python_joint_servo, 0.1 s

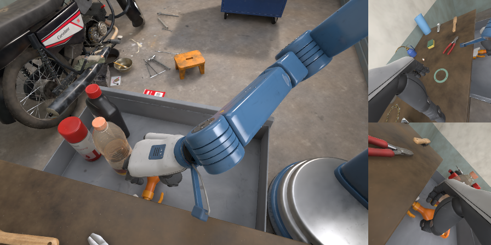R joints 19 23 -20 94 -10 -85 57, 769 -381 81, 2 -11 -99, 76 -64 8, 62, tips 22 25 177, 33 108 178, 9 108 178, -14 57 94, -31 55 85. L joints 60 26 -74 119 29 -99 79, 643 -13 280, 0 0 -100, -100 0 0, 136, tips 21 16 175, 30 -149 177, 6 -149 178, -18 -150 173, -40 -147 146. Torso joints 497. Camera 784 -156 640, -26 -51 -82, -86 50 -4
right.servo_j([0.335, 0.397, -0.349, 1.634, -0.173, -1.476, 0.988])
right.gripper.move(0.062)
right.move_thumb(0.022, 0.025, 0.177)
right.move_index(0.033, 0.108, 0.178)
right.move_middle(0.009, 0.108, 0.178)
right.move_ring(-0.014, 0.057, 0.094)
right.move_little(-0.031, 0.055, 0.085)
left.servo_j([1.049, 0.455, -1.297, 2.074, 0.511, -1.722, 1.373])
left.gripper.move(0.136)
left.move_thumb(0.021, 0.016, 0.175)
left.move_index(0.030, -0.149, 0.177)
left.move_middle(0.006, -0.149, 0.178)
left.move_ring(-0.018, -0.150, 0.173)
left.move_little(-0.040, -0.147, 0.146)
torso.move(0.497)

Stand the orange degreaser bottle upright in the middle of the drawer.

right.servo_j([0.335, 0.396, -0.349, 1.629, -0.173, -1.471, 0.989])
right.move_thumb(0.022, 0.026, 0.177)
right.move_ring(-0.014, 0.057, 0.093)
right.move_little(-0.030, 0.055, 0.084)
